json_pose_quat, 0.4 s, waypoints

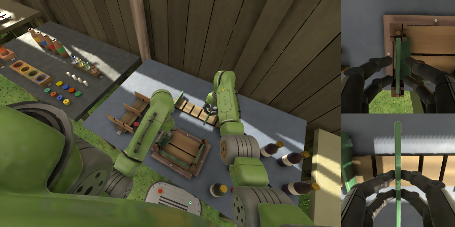R 600 -56 83, 1 0 -100, 18 98 0, 1, tips 19 -9 146, 18 9 146, -18 8 146, -18 -9 145. L 374 148 132, 1 1 -100, -21 -98 -2, 18, tips 18 17 146, 18 -17 146, -18 -17 146, -18 17 146. Base. Camera 99 22 798, 49 16 -85, 32 -95 0
{"right": {"position": [0.600, -0.056, 0.083], "rotation": [0.003, 0.092, 0.996, 0.002], "gripper": 0.001, "thumb": [0.019, -0.009, 0.146], "index": [0.018, 0.009, 0.146], "middle": [-0.018, 0.008, 0.146], "ring": [-0.018, -0.009, 0.145]}, "left": {"position": [0.374, 0.148, 0.132], "rotation": [0.007, -0.995, 0.104, -0.004], "gripper": 0.018, "thumb": [0.018, 0.017, 0.146], "index": [0.018, -0.017, 0.146], "middle": [-0.018, -0.017, 0.146], "ring": [-0.018, 0.017, 0.146]}, "base": [0.000, 0.000, 0.000]}

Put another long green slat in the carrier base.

{"right": {"position": [0.569, -0.040, 0.131], "rotation": [-0.001, -0.033, 0.999, 0.001], "gripper": 0.000, "thumb": [0.019, 0.014, 0.133], "index": [0.018, -0.023, 0.126], "middle": [-0.018, -0.022, 0.127], "ring": [-0.018, 0.021, 0.128]}, "left": {"position": [0.454, 0.149, 0.144], "rotation": [0.007, -0.995, 0.100, -0.002], "gripper": 0.019, "thumb": [0.019, 0.017, 0.147], "index": [0.018, -0.018, 0.146], "middle": [-0.018, -0.017, 0.147]}}
